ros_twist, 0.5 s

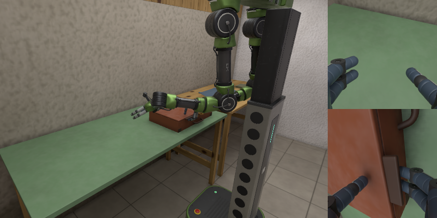R 400 -20 100, 55 0 -83, -83 8 -55, 43, tips 0 -31 146, 12 30 147, -12 29 147. L 448 415 230, 78 20 -59, 24 -97 -2, 74, tips 0 46 146, 12 -45 147, -12 -45 147. Base. Camera -392 1111 665, 63 -69 -35, -73 -68 2

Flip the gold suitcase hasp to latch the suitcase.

right_twist: {linear: {x: -0.036, y: -0.003, z: 0.001}, angular: {x: 0.00, y: 0.00, z: 0.00}}
right_gripper: {position: 0.048}
right_thumb: {thumb_x: 0.000, thumb_y: 0.000, thumb_z: 0.000}
right_index: {index_x: 0.000, index_y: 0.000, index_z: 0.000}
right_middle: {middle_x: 0.000, middle_y: 0.003, middle_z: 0.000}
left_twist: {linear: {x: 0.000, y: 0.000, z: 0.000}, angular: {x: 0.00, y: 0.00, z: 0.00}}
left_gripper: {position: 0.074}
left_thumb: {thumb_x: 0.000, thumb_y: 0.000, thumb_z: 0.000}
left_index: {index_x: 0.000, index_y: 0.000, index_z: 0.000}
left_middle: {middle_x: 0.000, middle_y: 0.000, middle_z: 0.000}
cmd_vel: {linear: {x: 0.000, y: 0.000}, angular: {z: 0.000}}
